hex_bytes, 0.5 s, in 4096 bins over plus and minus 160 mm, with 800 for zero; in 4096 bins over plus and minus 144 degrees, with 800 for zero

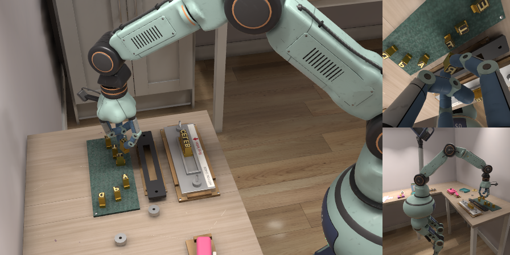R -176 825 909, 0 100 -1, 79 1 61, 25, tips 0 29 103, 14 7 146, -16 7 146. Base. Camera 922, 0 65 76, 100 0 0

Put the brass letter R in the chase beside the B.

3CDCF77FC7FD7FF53CEE0800800800800800800800800800800800800
